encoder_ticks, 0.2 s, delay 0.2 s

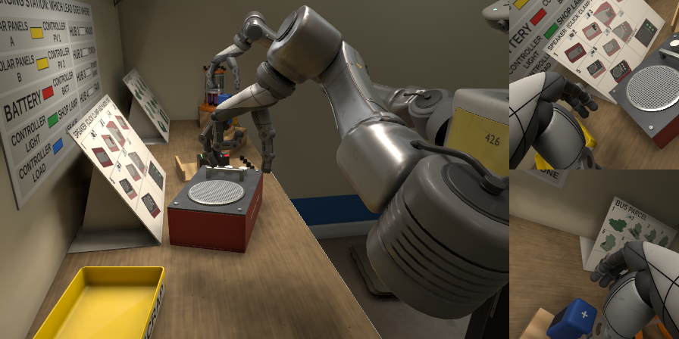R joints 55 83 -21 76 69 -87 24, 637 -682 1079, -1 1 -100, 93 -38 -1, 80, tips 11 2 134, 25 98 135, 6 99 136, -11 98 131. L joints 84 48 -50 122 70 -93 65, 597 38 1051, -1 1 -100, -92 39 1, 81, tips 11 -2 134, 25 -100 135, 6 -98 135, -11 -43 72. Torso joints 579. Base. Camera 615 645 1271, -7 -93 -36, -100 6 2
2672,2989,1814,2915,2830,1057,2315,80,11,2,134,25,98,135,6,99,136,-11,98,131,2999,2589,1478,3432,2847,995,2785,81,11,-2,134,25,-100,135,6,-98,135,-11,-43,72,579,0,0,2048

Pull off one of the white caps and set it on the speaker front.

2670,2989,1814,2917,2830,1058,2316,76,11,4,134,25,96,136,6,97,136,-11,97,131,3021,2482,1446,3337,2817,1053,2702,64,12,-11,134,25,-91,135,6,-90,135,-11,-44,71,579,0,0,2048
